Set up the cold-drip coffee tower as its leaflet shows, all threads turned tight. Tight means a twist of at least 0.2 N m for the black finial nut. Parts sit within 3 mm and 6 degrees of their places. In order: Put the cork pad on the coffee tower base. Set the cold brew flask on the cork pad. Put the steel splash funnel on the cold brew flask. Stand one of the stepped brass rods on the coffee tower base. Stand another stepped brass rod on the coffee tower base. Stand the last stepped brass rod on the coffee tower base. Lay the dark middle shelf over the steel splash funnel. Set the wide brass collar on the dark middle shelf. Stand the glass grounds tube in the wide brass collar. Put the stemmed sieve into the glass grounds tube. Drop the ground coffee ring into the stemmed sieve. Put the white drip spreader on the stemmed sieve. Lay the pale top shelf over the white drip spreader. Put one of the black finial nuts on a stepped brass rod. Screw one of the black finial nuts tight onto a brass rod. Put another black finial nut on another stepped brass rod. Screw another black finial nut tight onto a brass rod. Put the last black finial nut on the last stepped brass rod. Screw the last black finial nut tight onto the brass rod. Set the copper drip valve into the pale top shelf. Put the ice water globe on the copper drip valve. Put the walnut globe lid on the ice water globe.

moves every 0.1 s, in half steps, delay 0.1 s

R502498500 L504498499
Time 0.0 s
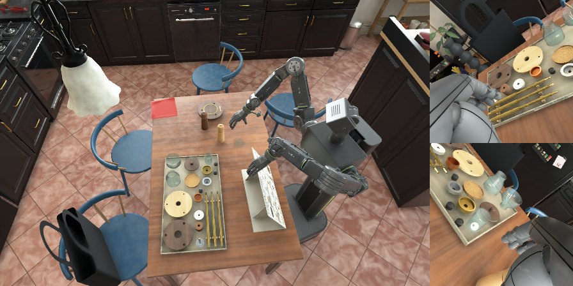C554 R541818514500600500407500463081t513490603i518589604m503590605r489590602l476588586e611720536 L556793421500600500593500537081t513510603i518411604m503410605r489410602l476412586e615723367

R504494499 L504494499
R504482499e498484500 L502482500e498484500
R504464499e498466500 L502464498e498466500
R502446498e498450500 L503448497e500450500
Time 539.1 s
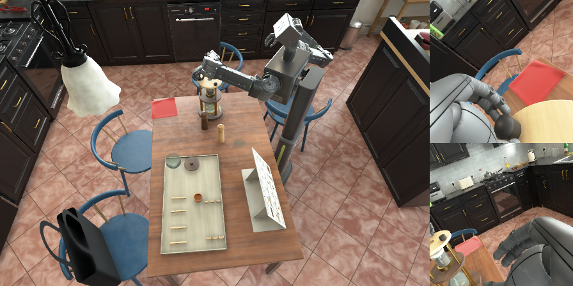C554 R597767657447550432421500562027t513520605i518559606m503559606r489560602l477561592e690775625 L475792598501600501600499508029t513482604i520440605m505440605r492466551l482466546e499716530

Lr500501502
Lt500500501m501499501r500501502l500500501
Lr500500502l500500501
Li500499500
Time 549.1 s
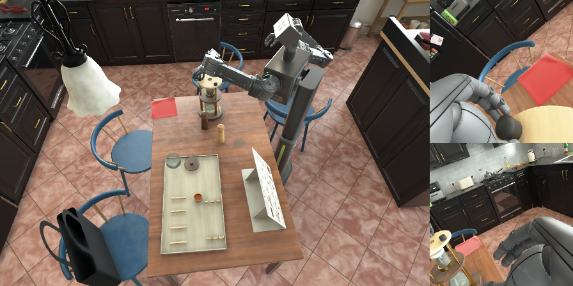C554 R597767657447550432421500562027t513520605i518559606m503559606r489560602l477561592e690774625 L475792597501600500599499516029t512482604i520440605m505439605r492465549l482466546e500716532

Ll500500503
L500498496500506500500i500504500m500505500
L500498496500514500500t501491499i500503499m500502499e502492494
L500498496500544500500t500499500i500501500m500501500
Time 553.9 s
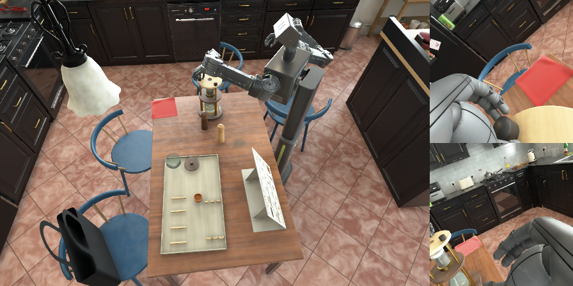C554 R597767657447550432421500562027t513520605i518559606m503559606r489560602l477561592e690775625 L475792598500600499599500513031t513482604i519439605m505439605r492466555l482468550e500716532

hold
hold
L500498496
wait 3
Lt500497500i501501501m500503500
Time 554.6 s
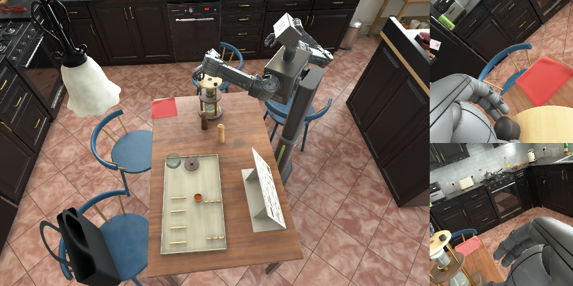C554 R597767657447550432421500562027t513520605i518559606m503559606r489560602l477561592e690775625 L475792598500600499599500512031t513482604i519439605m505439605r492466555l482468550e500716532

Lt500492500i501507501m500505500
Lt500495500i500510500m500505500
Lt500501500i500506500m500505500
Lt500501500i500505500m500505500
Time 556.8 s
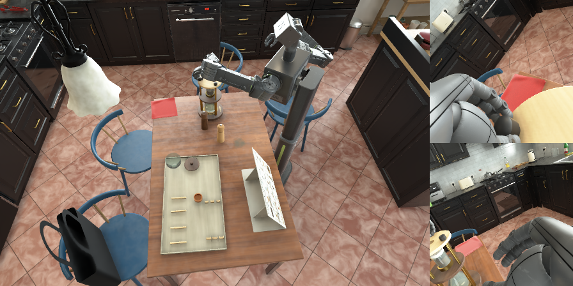C554 R597767657447550432421500562027t513520605i518559606m503559606r489560602l477561592e690774625 L475792598500600500596500473018t514478604i520448605m505447604r492466548l482465543e497716522

L500498496500480500500t500501500i500498500m500498500
L500500496500472500500t500502500i500498500m500498500e506496526
L500500496500472500500t500504500i500494500m500495500r500500501l500500501
L502498498500476500500t499503500i500494500l500500503
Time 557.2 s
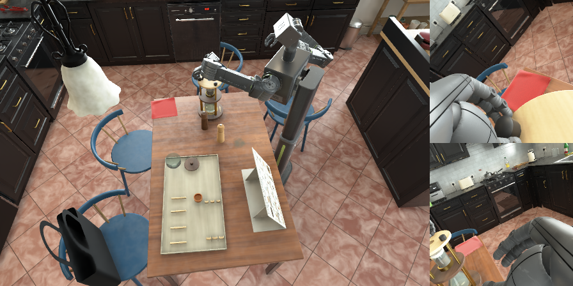C554 R597767657447550432421500562027t513520605i518559606m503559606r489560602l477561592e690774625 L475792598501600500599499483023t514480604i520446605m505444605r492466548l482466543e498716524

L502498498500484500500t499501500r500501505
Lr500501504l501501504
hold
Lr500500502l500500503
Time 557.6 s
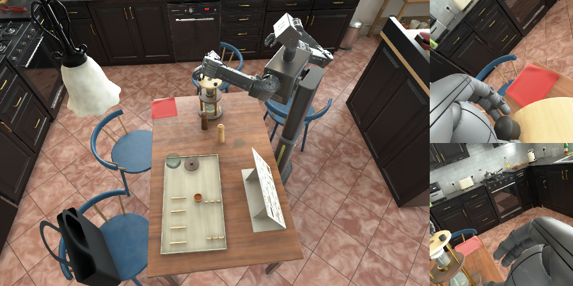C554 R597767657447550432421500562027t513520605i518559606m503559606r489560602l477561592e690775625 L475792598501600500600499494030t513483605i520440605m505440605r492466552l482467546e499715527

Ll500500502
Lt499497500i500502500m500502500r499500503l500500502
L500500494500502500500t499495500i500504500m500504500
Lt500495500
L498498492500508500500t500495500i500504500m500504500
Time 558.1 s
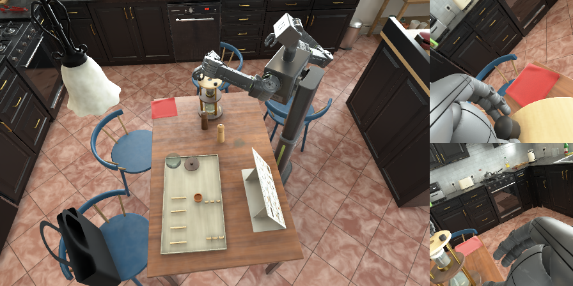C554 R597767657447550432421500562027t513520605i518559606m503559606r489560602l477561592e690775625 L475792598501600500600499494026t512480605i520441605m505442605r492467555l482467550e499715527

L498498494500518500500t501491498i499503499m500502499r500499499l500500499
L500500496500552500500t502478493i498508498m500508497r500500498l500500498e488512454
L500500496500586500500t502474490i498509497m499509496r500500497l501500498
L498500496502610500500i499510497l501500498
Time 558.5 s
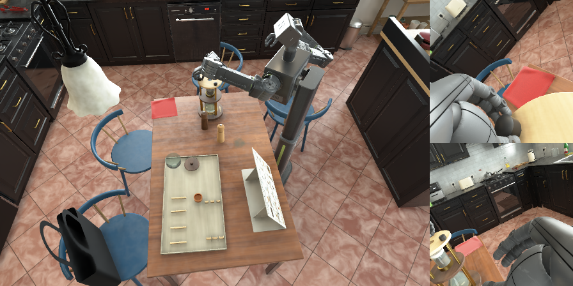C554 R598767657446550432421500562027t513520605i518559606m503559606r489560602l477561592e690774625 L476792598501600499598499482020t514477604i520445605m505446604r491466555l482467549e498716524

L498498494502620500500t501477491r500500498l501499498
L498498496502620500500t501478492r500500498e492532428
L498498498502614500500t500481493m501506498r500500498l500500498
L498496498504582500500t500483494i498510497r500500498l500500498
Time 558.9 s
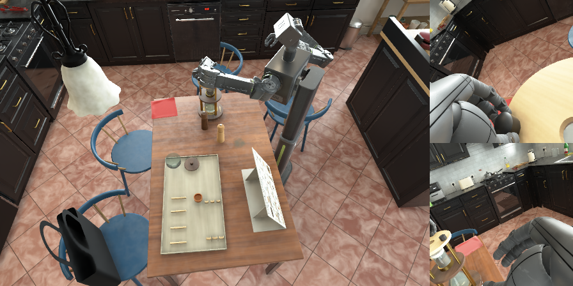C554 R597767657447550432421500562027t513520605i518559606m503559606r489560602l477561592e690774625 L476793597501600498565498424017t514475604i520444605m504447604r491466552l482467547e495719510

L498496498504546502500t499485494i498509497m501505498r500500498
Lt499486495m500504498r500499498l500499498
L500498498502504500500t499487496i499508498r500499498
Lt499485495l500499498
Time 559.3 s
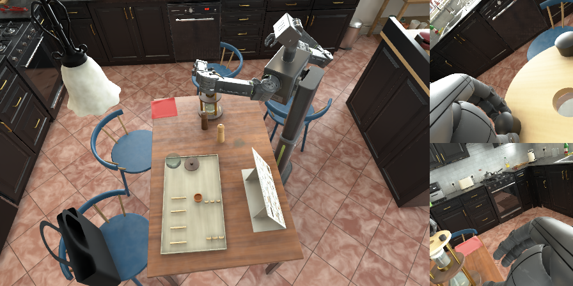C554 R597767657447550432421500562027t513520605i518559606m503559606r489560602l477561592e690775626 L475793597499600499534499406018t514475604i520444605m505446604r492466550l482466545e495723506

Lt499486495
L500498498500488500500t500494498i499503499m500502499l501500500
L502498498500472500500t500501500i499500500m500499500r500500501l500500501
L502498498498442500500t500501500i500499500
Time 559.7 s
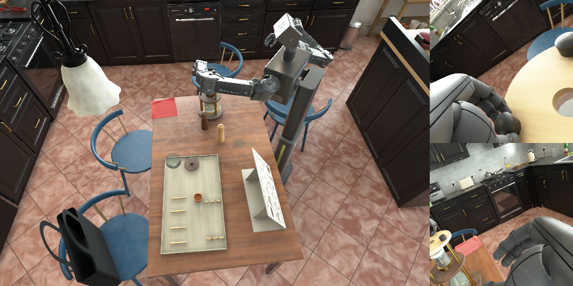C554 R597767657447550432421500562027t513520605i518559606m503559606r489560602l477561592e690775626 L475793597500600499535500406018t514476604i520444605m505446604r492466548l482466543e495723506

L502498500500414500500t500502500i500498500m500498500
L502498500500394500500t500502500i500497500m500497500
L500496502502386502500t501502500i500497500e502492564
L500496500500384502500t501502500i500499500
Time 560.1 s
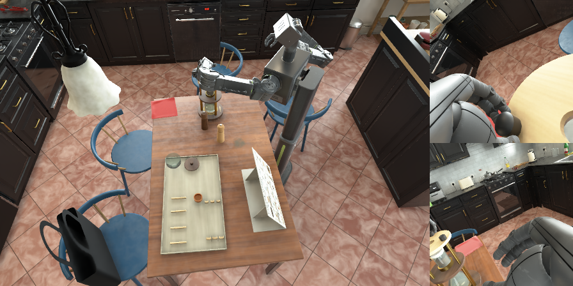C554 R597767657447550432421500562027t513520605i518559606m503559606r489560602l477561592e690775626 L475793597501600499572498430023t513479604i520442605m505444604r492466549l482466544e495721511

L500498500500386502500t501501500i500501500e513488592
L500500500500416502500
L500498498498452502500
Lt501498500
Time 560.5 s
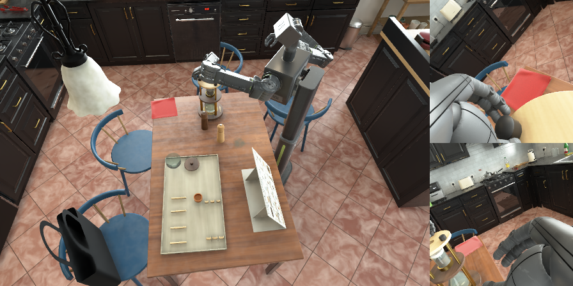C554 R597767657447550432421500562027t513520605i518559606m503559606r489560602l477561592e690774625 L475792598501600500599499488027t513482604i520441605m505442604r492466549l482466544e497719524

hold
Lt500497499
L502500496500502500500
L502500498500514500500t500497499
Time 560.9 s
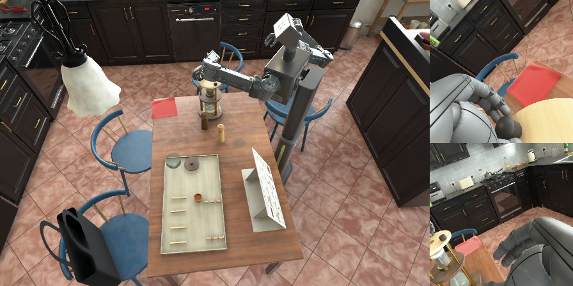C554 R597767657447550432421500562027t513520605i518559606m503559606r489560602l477561592e690774625 L475792598501600500600499496027t514481604i520441605m505442604r492466549l482466544e497719526

L502500498500528500500e498494482
L502498496500528500500t500497500
hold
Lt499497500
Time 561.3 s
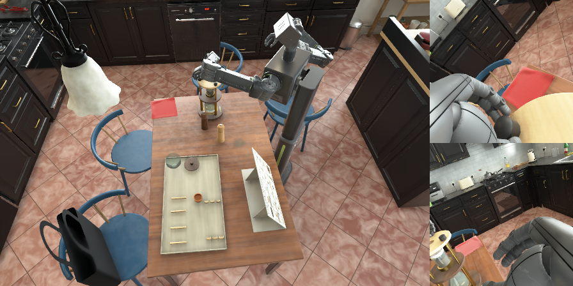C554 R597767657447550432421500562027t513520605i518559606m503559606r489560602l477561592e690774625 L476792598501600499599499484026t515480604i520441605m505442604r492466549l482466544e497719524

hold
L500500498
Lt498500500m500499501r500501506l501502505
Lt498501500i500503500m500502501l501502506
Lr500500505
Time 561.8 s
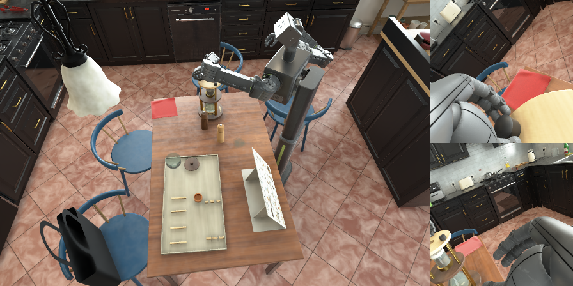C554 R598767657446550432421500562027t513520605i518559606m503559606r489560602l477561592e690774625 L476792598501600499598499481025t514480604i520441605m505442604r492466550l482466545e497718523

Li500504501m500504501l500500502
Lt500501500i500504500m500504500
Li500504500m500504500
Lt500496499i500502499m500501499
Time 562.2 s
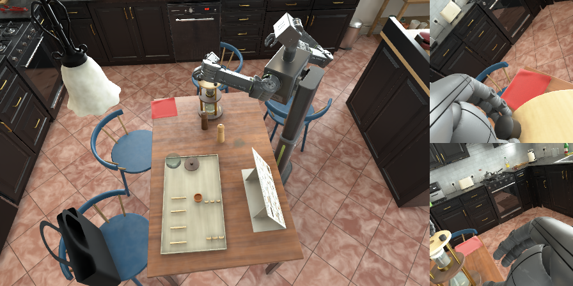C554 R597767657447550432421500562027t513520605i518559606m503559606r489560602l477561592e690774625 L475792598501600499598499482023t513481604i520445606m505445605r492466555l482468550e497718523

Lt501487497i499505498m500504498r500500498l500499498
Lt502478494i499509497m500508496l501500498
Lt502477493i498511496m500510496r500500497l501500498
Ll501500498
L500498498500512500500i498512496m499510496r500500498
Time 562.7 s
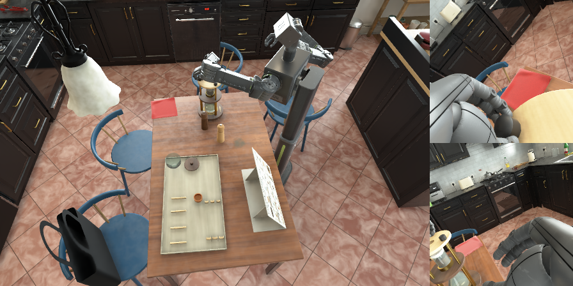C554 R597767657447550432421500562027t513520605i518559606m503559606r489560602l477561592e690774625 L476793598501600499598499481018t512478604i520447605m505448604r492466553l483467548e497718523

L500498498500526500500r500500498l500500498
L500498498502538500500r500500498l500500498
L500498496502542500500
L502498496502544500500t502478493r500500498l500500498
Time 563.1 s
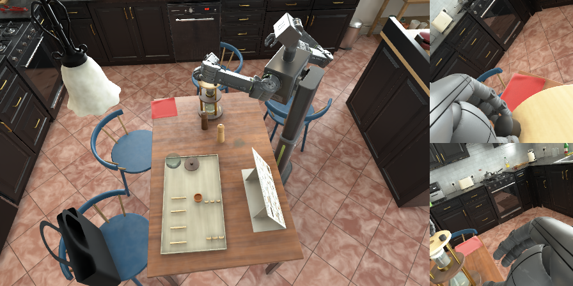C554 R597767657447550432421500562027t513520605i518559606m503559606r489560602l477561592e690774625 L475793598501600499595499470017t513478604i519447605m504449604r492466551l482467546e496719520

L502498496500544500500e498500468
L502498496500532500500
L500498496500518500500r500499498l500499499
hold
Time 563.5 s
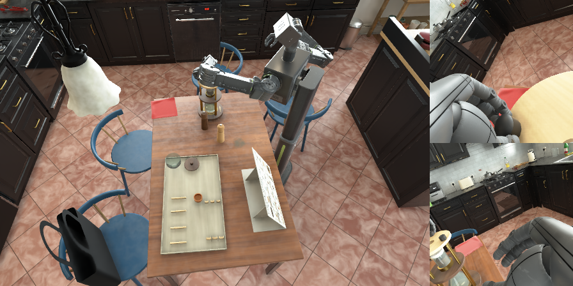C554 R597767657447550432421500562027t513520605i518559606m503559606r489560602l477561592e690774625 L476792598501600499585499447017t513477604i519447605m504449604r492466549l482467544e496719515

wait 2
L502498498t501482494i499511497m500508497r500499500
L502498498502498500500t500492498i500505499m500503499
L502498498500496500500t500501500i500499500m500499500r500501500
L502498498500492500500t500501500r500501500
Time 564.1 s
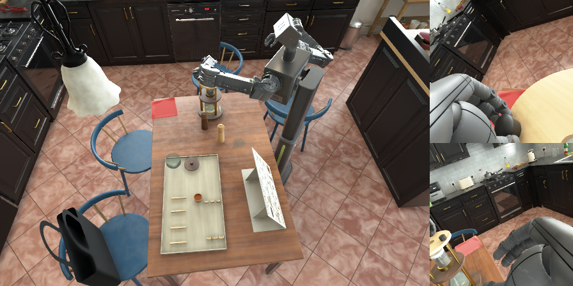C554 R597767657447550432421500562027t513520605i518559606m503559606r489560602l477561592e690774625 L476792598501600499583499445018t513478604i520447605m504448605r492465548l482466543e496719514

L502500498500484500500t500502500i499498500m500498500
L500500498500476500500t500502500i500498500m500498500
L500498498500476500500t500504500i500495500m500495500
L500498498500480502500m500494500r500500502l500500501
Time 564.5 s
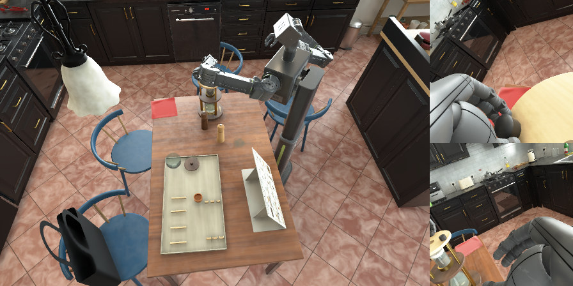C554 R597767657447550432421500562027t513520605i518559606m503559606r489560602l477561592e690774625 L476793598501600499588499452023t513480604i519444605m504446605r492466548l482466543e496719516

L500498498500488502500t500502500m501495500r500499504l500501504
Lt500499500r500500504
L502500496500498500500t500499500
Lr499500502
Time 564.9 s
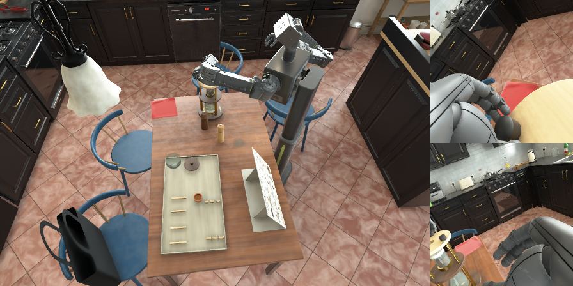C554 R597767657447550432421500562027t513520605i518559606m503559606r489560602l477561592e690774625 L475792598500600499592500460030t513483604i520440605m505440605r492465551l482467546e496719518

Ll500500501
Lt500498500i500503500m500502500r500500503l500500503
L500498496t500496500i500505500m500504500
L498498496500502500500i500505500
L498498496500508500500t500496500m500504500e502492498
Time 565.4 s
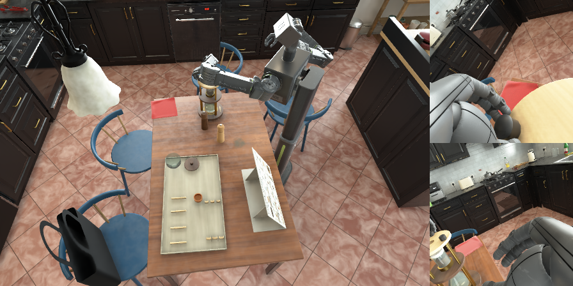C554 R597767657447550432421500562027t513520605i518559606m503559606r489560602l477561592e690774625 L476793598500600499592499460026t513481604i520442605m505441605r492466554l482467550e496719518

L500498496500520500500t500492498i500504499m500503499l501500499
L500498498500554500500t502478493i499510497m500508497r500500498l501500498
L500500498500588500500t503470488i498513495m499511495
L500500496502610498500t503471488i498514495m499511495r500500498l501500498e498506444
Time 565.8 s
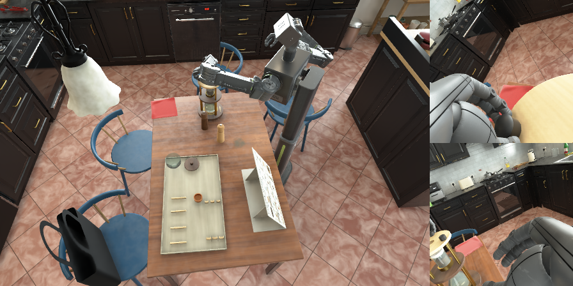C554 R598767657446550432421500562027t513520605i518559606m503559606r489560602l477561592e690774625 L476792598500600499586499449019t513478604i520446605m505446604r492466555l482467549e496719516

L500498494502614498500t502473489i498516494m499511495r500500498l500500498
L498498496504612500500t502475491i498516495m500510496r500500498e492542464
L498498500504608500500t501479492i499513496m500509497r500500498l500500498
L498498498504610500500t500482494i499511497m501507498r500500498
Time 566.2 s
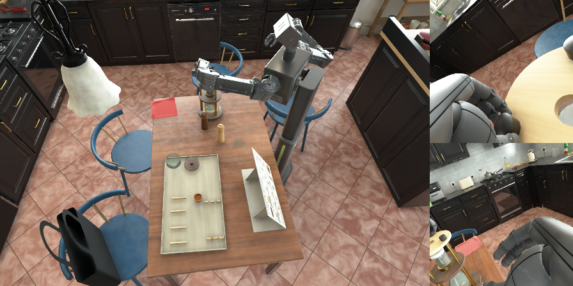C554 R597767657447550432421500562027t513520605i518559606m503559606r489560602l477561592e690775625 L476793598500600498537498407017t514476604i520445605m504447604r492466552l482467547e495721508

L500498498502616500500t498486496i499509498m501504499r500500498l500499498
L500498496502624498500t497491497i499507498m501502499r500500498
L502498498502628498500t495494499i499506499m500501500r500500498l500499498e499556582
L504498498504614496500t495497499i500506498m500499500r499499498
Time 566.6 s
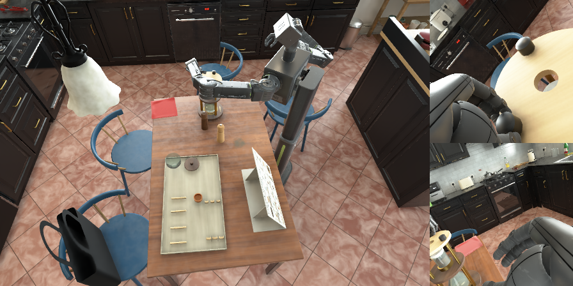C554 R597767657447550432421500562027t513520605i518559606m503559606r489560602l477561592e690774625 L475792598498600498470497405017t516476604i520444606m505448604r492466550l482466545e493735509

L506498498504574498500l500499499
L506500496502536498500t499497499m500499500
L504498494t501497500r500499500
Lt502494499i499507498m500503499
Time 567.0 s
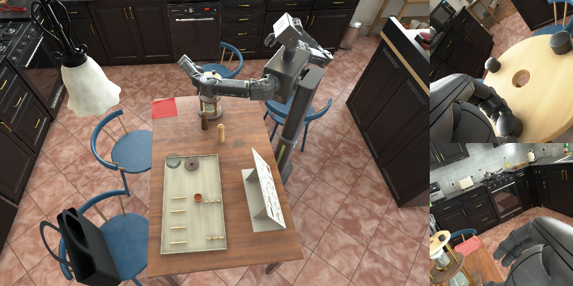C554 R597767658446550432421500562027t513520605i518559606m503559606r489560602l477561592e690775625 L475792598500600500427500431018t511476604i520445605m505447604r491465548l482465543e494740520

Lt502492498i499508498m500504499
L500500496500494500500t501495499i499505499m500502499
L500498496500480500500t500499500i500501500m500499500
L500498496500454502500t500501500i500499500m500498500
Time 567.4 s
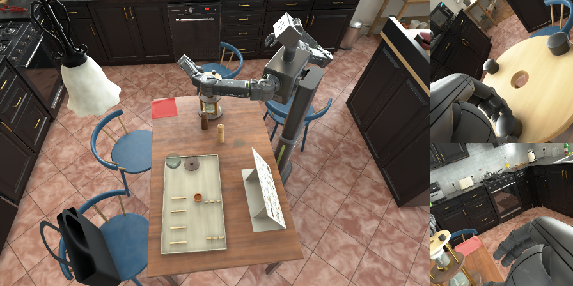C554 R597767657447550432421500562027t513520605i518559606m503559606r489560602l477561592e690775625 L475792598500600500427500432018t511477604i520445605m505448604r492465548l482465543e494740521

Re500500502 L500500496498420502500t500502500i500498500m500498500e496474434
L500500494500392500500t501503500i500498500m500498500
L502498496502376500500t501503500i500497500m500497500e504434432
L502498496504386500500t500503500i500497500m500497500
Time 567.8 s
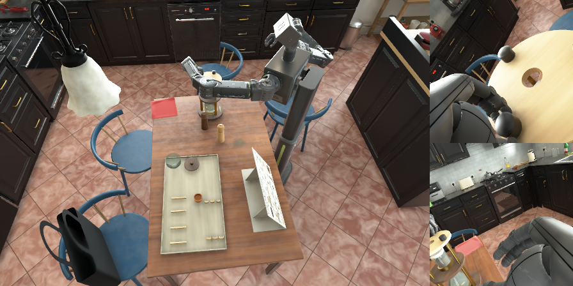C554 R597767657447550432421500562027t513520605i518559606m503559606r489560602l477561592e690775625 L475793598499600498460498409023t511479604i521442606m505444604r492464548l482465543e493737511

L504498498506426498500
Lt500501500r500501501l500500501
Lt501501500m500499500l500500502
L500498498i499500500m500498501r500502503l500502504
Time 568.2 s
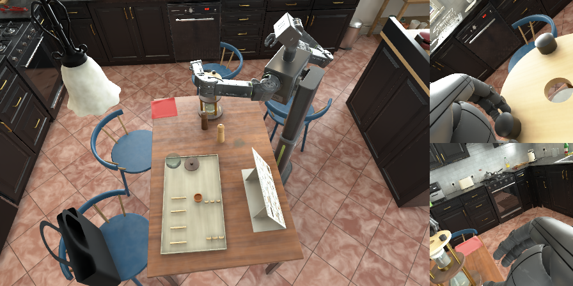C554 R597767657447550432421500562027t513520605i518559606m503559606r489560602l477561592e690774625 L475793598500600499509499400028t511481604i521439606m505441604r492465548l482465544e494728506

Lr500501505
Lt501496501i499506500m500503501r500501506l501502505
L502498498t501496500m500505500
L502498500500504502500t501495500m500505500
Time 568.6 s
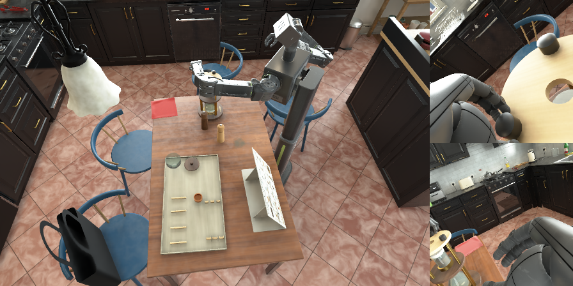C554 R597767657447550432421500562027t513520605i518559606m503559606r489560602l477561592e690774625 L475792598500600500510500401028t512481604i520440606m505440605r492467553l482467548e494728505

L502498500500508502500t501493499i500504499m500504499
L502498498500522500500t502484495i499508497m500506497r500499498l500500498
L502498498500548500500t502480494i499510497m500508497r500500497
L500498498500574500500t502482494i499509497m500506497l501500498
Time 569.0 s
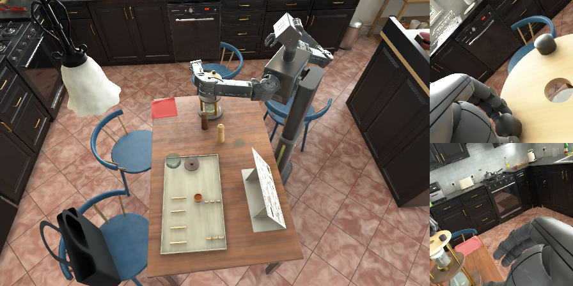C554 R597767657447550432421500562027t513520605i518559606m503559606r489560602l477561592e690774625 L475792598500600500505500400019t512477604i520445605m505446605r492467555l482468550e494729506

L502498500500588500500i499510497r500500498l501500498e496546542
L504498498500582500500t498485495m499504498r500500498
L506498498502554500500t496487496m500503499r500500498l500500498
Lt494486496r500500498l500500498
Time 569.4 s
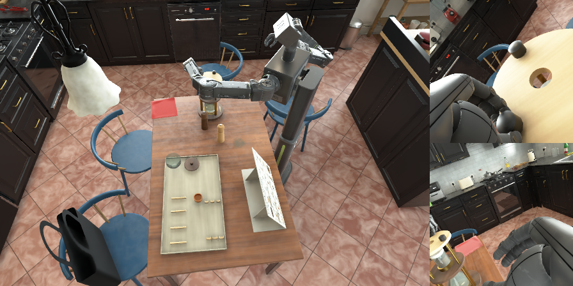C554 R597767657447550432421500562027t513520605i518559606m503559606r489560602l477561592e690774625 L475792598499600499461499408016t518475604i520444605m505449603r492466552l483468547e493736511

L504498496t493486496i499510498m500501500r500500498
Lt492487496i499509498r500500498l500499498
Lt492488496i500509498r500499498
L504498498500496500500t495493498i500506499m500501500r500500499l500500499
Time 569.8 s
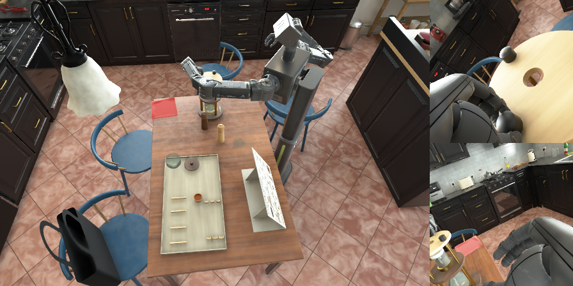C554 R597767657447550432421500562027t513520605i518559606m503559606r489560602l477561592e690774625 L475792598500600500451500413017t517475604i519443606m505449604r492467550l482467545e493738513

L504498496500482500500t500499500i500501500m501500500r500500501l500501501
L506498496498456500500t502501500i500499500m500499500
L506500496498422502500t502501500i500498500m500498500e504456458
L504500498500398502500t501502500i500498500m500498500
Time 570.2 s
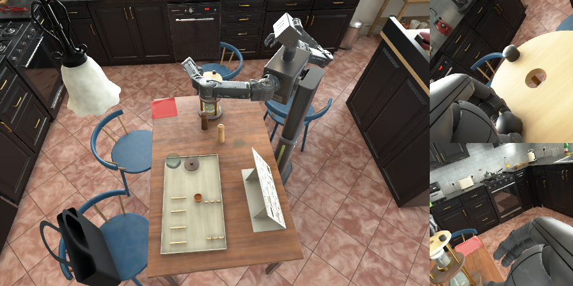C554 R597767657447550432421500562027t513520605i518559606m503559606r489560602l477561592e690774625 L475792598500600500460500408019t516477605i519443606m505448604r492467550l482468545e493737511

L504498498502390500500t501502500i500497500m500497500
L504498500504392500500t501503500i500496500m500497500e510430502
L504498500502390500500e506462510
L502498502502386500500t500501500m500498500
